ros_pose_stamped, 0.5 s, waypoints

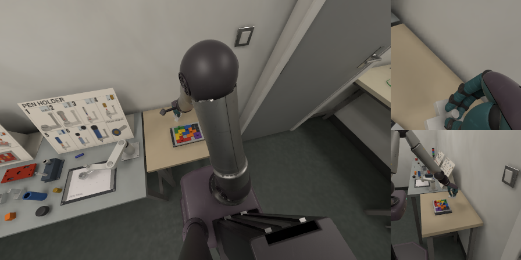R 517 136 84, 3 0 -100, 98 22 3, 5, tips 15 36 124, 24 57 126, 6 55 125, -10 41 57, -22 41 52. Camera 9 139 714, 51 -11 -85, -22 -98 0
pose: {position: {x: 0.5170, y: 0.1355, z: 0.0840}, orientation: {x: 0.624, y: 0.781, z: 0.010, w: 0.010}}
gripper: {position: 0.0047}
thumb: {thumb_x: 0.0154, thumb_y: 0.0365, thumb_z: 0.1240}
index: {index_x: 0.0244, index_y: 0.0571, index_z: 0.1255}
middle: {middle_x: 0.0057, middle_y: 0.0553, middle_z: 0.1251}
ring: {ring_x: -0.0102, ring_y: 0.0413, ring_z: 0.0567}
little: {little_x: -0.0216, little_y: 0.0409, little_z: 0.0516}

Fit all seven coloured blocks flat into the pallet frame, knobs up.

pose: {position: {x: 0.4551, y: 0.0480, z: 0.0812}, orientation: {x: 0.385, y: 0.923, z: 0.011, w: 0.006}}
gripper: {position: 0.0000}
thumb: {thumb_x: 0.0160, thumb_y: 0.0490, thumb_z: 0.1195}
index: {index_x: 0.0228, index_y: 0.0506, index_z: 0.1233}
middle: {middle_x: 0.0059, middle_y: 0.0498, middle_z: 0.1225}
ring: {ring_x: -0.0103, ring_y: 0.0424, ring_z: 0.0561}
little: {little_x: -0.0212, little_y: 0.0410, little_z: 0.0514}
